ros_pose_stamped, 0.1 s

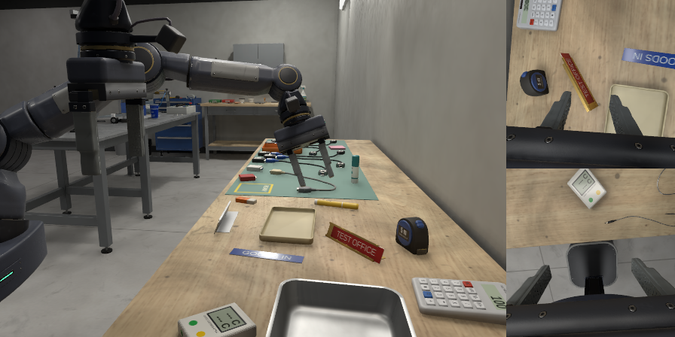R 446 -17 252, 0 0 -100, 0 -100 0, 110. L 711 331 147, 34 -34 -88, -94 -1 -35, 52. Camera 696 -482 343, -14 97 -22, 99 15 0
right_pose: {position: {x: 0.4456, y: -0.0173, z: 0.2519}, orientation: {x: 1.000, y: 0.001, z: -0.001, w: 0.001}}
right_gripper: {position: 0.1100}
left_pose: {position: {x: 0.7108, y: 0.3314, z: 0.1473}, orientation: {x: -0.667, y: 0.703, z: -0.245, w: 0.007}}
left_gripper: {position: 0.0520}

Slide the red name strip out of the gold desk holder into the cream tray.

right_pose: {position: {x: 0.4458, y: -0.0171, z: 0.2518}, orientation: {x: 1.000, y: 0.000, z: -0.001, w: 0.000}}
left_pose: {position: {x: 0.7346, y: 0.3273, z: 0.1255}, orientation: {x: -0.745, y: 0.602, z: -0.286, w: -0.028}}
